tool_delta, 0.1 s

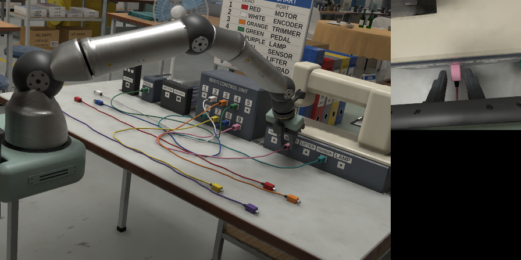R 368 512 1498, 31 88 37, 77 0 -64, 30. Base. Camera 1364, 4 32 95, 99 -14 0

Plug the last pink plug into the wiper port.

R499500498500500500501 B500500500
